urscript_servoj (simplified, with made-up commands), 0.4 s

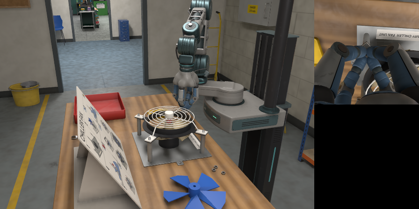R joints 31 -88 -17 140 1 57 7, 323 92 126, 0 -1 -100, 66 75 0, 7, tips 0 -13 158, 12 0 158, 0 13 158, -12 0 158. Torso joints 591. Base. Camera 723 1159 597, -23 -90 -38, -97 25 -1
servoj([0.5473, -1.5313, -0.2994, 2.4473, 0.0116, 0.9960, 0.1306])
rq_move(244)
set_thumb([0.000, -0.013, 0.158])
set_index([0.012, 0.000, 0.158])
set_middle([0.000, 0.013, 0.158])
set_ring([-0.012, 0.000, 0.158])
set_torso([0.591])
set_base([0.000, 0.000, 0.0000])

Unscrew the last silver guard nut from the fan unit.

servoj([0.5257, -1.5007, -0.3239, 2.4666, 0.0039, 0.9941, 1.0301])
rq_move(247)
set_thumb([0.000, -0.012, 0.158])
set_middle([0.000, 0.012, 0.158])
set_base([0.000, 0.000, 0.0003])
